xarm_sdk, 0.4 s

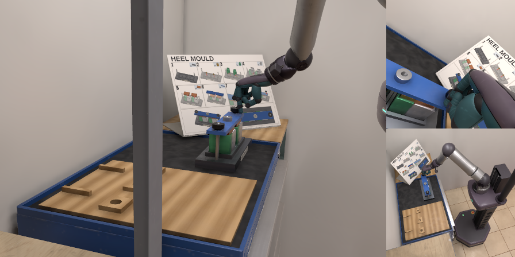R 499 -387 124, 26 -4 -97, 96 -14 26, 0, tips 21 44 80, 18 43 123, 6 43 75, -10 40 66, -22 39 60. Base. Camera 253 762 357, 32 -91 -25, -94 -34 3
arm.set_servo_cartesian([498.7, -387.4, 124.0, 164.9, 0.1, 81.5])
arm.set_gripper_position(0)
arm.move_thumb(21.2, 43.9, 80.3)
arm.move_index(18.1, 42.9, 122.5)
arm.move_middle(6.1, 43.4, 74.7)
arm.move_ring(-9.8, 40.3, 66.3)
arm.move_little(-22.4, 38.8, 59.9)
base.move(0.0, 0.0, 0.0)

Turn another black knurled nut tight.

arm.set_servo_cartesian([525.3, -389.9, 123.6, 165.0, 0.0, 81.7])
arm.move_thumb(20.8, 43.7, 80.5)
arm.move_index(17.0, 46.6, 123.9)
arm.move_middle(6.3, 43.7, 74.8)
arm.move_ring(-9.8, 40.2, 66.8)
arm.move_little(-22.4, 38.8, 59.8)
base.move(0.2, 0.2, 0.0)
